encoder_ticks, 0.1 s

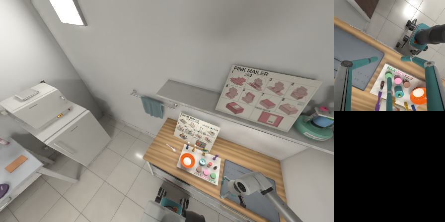R joints 82 89 -91 131 -96 83 138, 299 -327 187, 0 0 -100, 9 100 0, 80, tips 0 -46 200, 40 23 199, -40 23 200. Torso joints 442. Base. Camera 52 17 1166, 62 25 -74, 36 -93 -1
2979,3058,1018,3539,953,2996,3616,80,0,-46,200,40,23,199,-40,23,200,442,0,0,2048

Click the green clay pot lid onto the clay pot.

done
